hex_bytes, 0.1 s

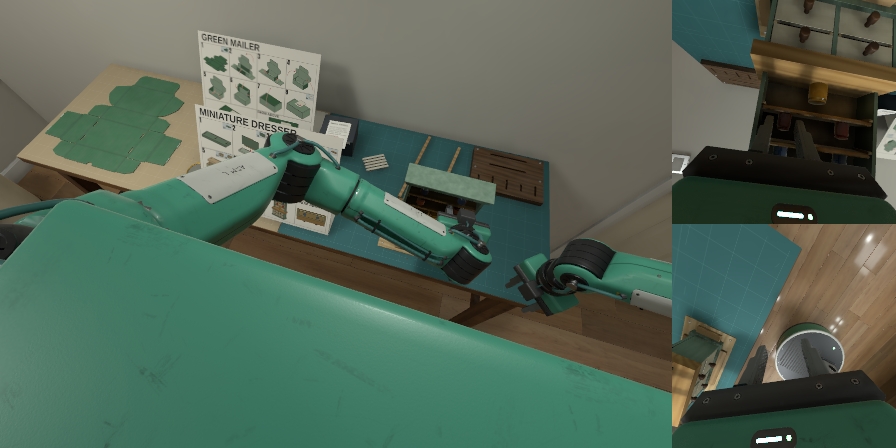R 420 705 183, 0 100 1, 37 1 -93, 50. L 297 658 381, 26 52 81, -95 0 31, 31. Base. Camera 851, 0 89 47, 100 0 0

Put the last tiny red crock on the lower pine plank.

8008008008008008008C082E80774A800800800B84800800800
